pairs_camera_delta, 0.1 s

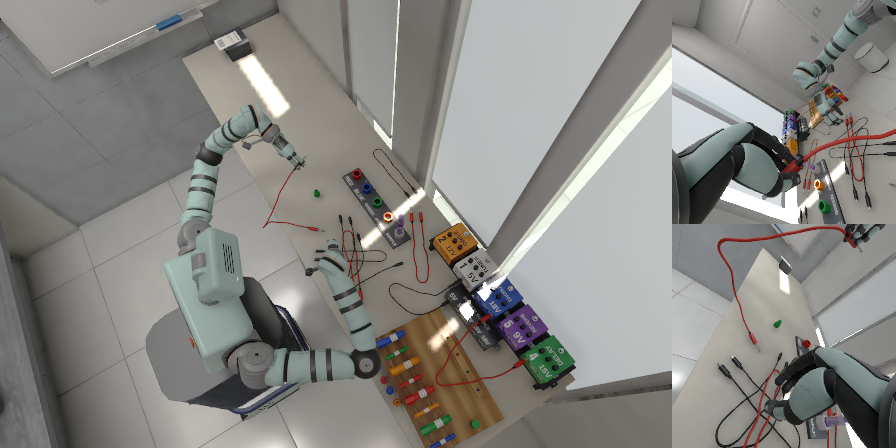R -9 109 1456, 9 43 90, -1 -90 43, 20, tips 13 23 104, 18 55 105, 3 56 105. L -125 -190 1394, 41 47 78, -65 -45 61, 9, tips 12 -28 104, 19 -49 105, 2 -50 105. Base. Camera 1509, -8 -42 -90

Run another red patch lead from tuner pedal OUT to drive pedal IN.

R: position x=-29 y=-37 z=+45 rotation rx=+0.5 ry=+0.0 rz=+0.0 grip=+1 thumb thumb_x=+0 thumb_y=+0 thumb_z=+0 index index_x=+0 index_y=+1 index_z=+0 middle middle_x=+0 middle_y=+0 middle_z=+0 | L: position x=-10 y=+8 z=+44 rotation rx=+1.6 ry=-7.9 rz=+1.8 grip=-9 thumb thumb_x=+3 thumb_y=-18 thumb_z=-7 index index_x=-2 index_y=+11 index_z=-5 middle middle_x=+1 middle_y=+6 middle_z=-3 | base forward=+0 left=+0 turn_left=+0.0
